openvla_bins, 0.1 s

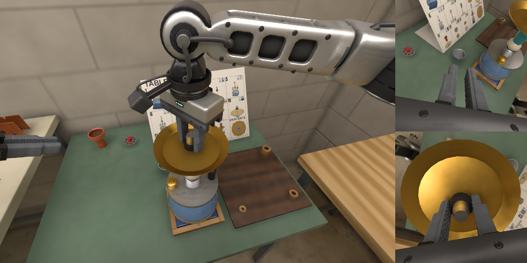R -14 21 374, 0 73 68, -75 -45 48, 31. L -290 27 350, 58 2 82, 71 49 -51, 13. Base. Head 0 43. Camera 559, 0 -73 -68

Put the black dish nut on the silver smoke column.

128 128 128 128 158 156 62 128 128 128 128 128 128 30 128 128 128 128 128
